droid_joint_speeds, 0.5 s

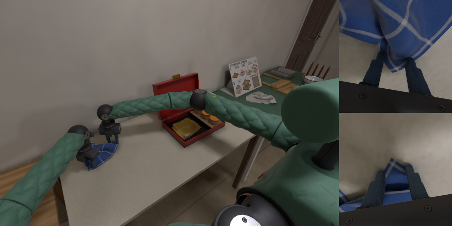R joints 89 -8 -94 60 -89 85 -82, 833 320 813, 0 0 -100, -51 -86 0, 34. L joints 95 68 -101 105 90 -83 -15, 733 473 813, 0 0 -100, -78 -62 0, 35. Torso joints 524. Base. Camera 57 457 1531, 67 -47 -58, -57 -82 1

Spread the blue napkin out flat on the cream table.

[0.00, 0.00, 0.00, 0.00, 0.00, -0.01, 0.03, 0.89, 0.00, 0.00, 0.00, 0.00, 0.00, 0.01, -0.05, 0.89, 0.000, 0.000, 0.000, 0.000]
